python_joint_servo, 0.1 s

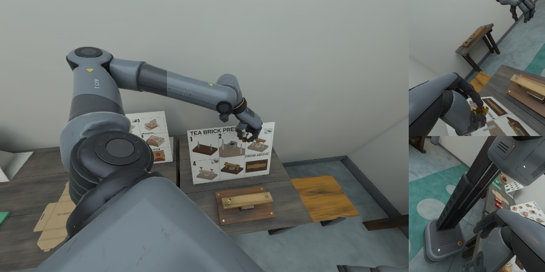R joints 35 105 -63 118 -51 75 58, 304 -288 247, -1 1 -100, -66 75 1, 58, tips 17 9 123, 27 84 125, 6 84 124, -16 84 121. L joints 60 89 -65 134 91 -42 0, 478 150 298, -2 0 -100, -51 86 1, 6, tips 17 -29 123, 25 -60 124, 6 -45 65, -13 -42 58. Torso joints 775. Base. Head 41 50. Camera 108 50 724, 48 42 -77, 65 -76 0
right.servo_j([0.613, 1.840, -1.092, 2.060, -0.889, 1.306, 1.009])
right.gripper.move(0.058)
right.move_thumb(0.017, 0.009, 0.123)
right.move_index(0.027, 0.084, 0.125)
right.move_middle(0.006, 0.084, 0.124)
right.move_ring(-0.016, 0.084, 0.121)
left.servo_j([1.050, 1.557, -1.138, 2.344, 1.581, -0.738, -0.008])
left.gripper.move(0.006)
left.move_thumb(0.017, -0.029, 0.123)
left.move_index(0.025, -0.060, 0.124)
left.move_middle(0.006, -0.045, 0.065)
left.move_ring(-0.013, -0.042, 0.058)
torso.move(0.775)
base.move(0.000, 0.000, 0.000)
head.move(0.713, 0.879)

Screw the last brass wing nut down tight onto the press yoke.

right.servo_j([0.612, 1.841, -1.092, 2.061, -0.888, 1.306, 1.008])
right.move_ring(-0.016, 0.085, 0.121)
left.servo_j([1.051, 1.398, -1.164, 2.322, 1.506, -0.762, -0.031])
left.gripper.move(0.000)
left.move_thumb(0.018, -0.033, 0.122)
left.move_index(0.024, -0.056, 0.123)
left.move_middle(0.006, -0.045, 0.067)
left.move_ring(-0.014, -0.042, 0.059)
base.move(0.000, 0.000, 0.001)
head.move(0.711, 0.880)
